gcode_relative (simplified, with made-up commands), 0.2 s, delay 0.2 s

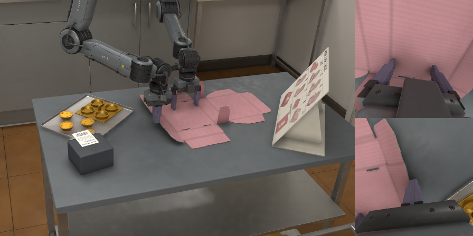R 269 -222 39, -1 -2 -100, -61 -79 2, 0. L 288 -19 15, 0 0 -100, -60 -80 0, 94. Base. Camera 1051 -1632 1006, -38 77 -51, 88 47 6

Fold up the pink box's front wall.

T1 G91 G1 X6.7 Y9.3 Z5.8 A0.0 B0.0 C0.0 S0.5
T2 G91 G1 X0.0 Y0.0 Z0.0 A0.0 B0.0 C0.0 S94.0
